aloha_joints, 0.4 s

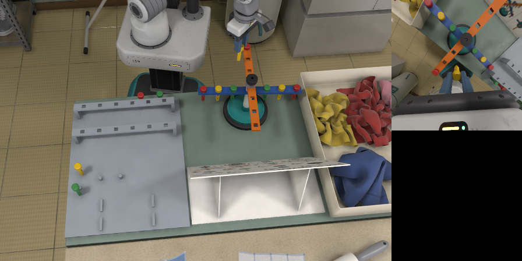R joints -57 3 109 0 67 0, 285 349 260, 1 0 -100, 84 -54 0, 21. Torso joints 470. Camera 1157 313 1208, -50 -6 -87, -13 99 1
[-1.001, 0.049, 1.909, -0.004, 1.178, 0.008, 0.19, 0.470]

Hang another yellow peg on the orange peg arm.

[-1.098, 0.089, 1.890, 0.004, 1.161, 0.033, 0.00, 0.470]
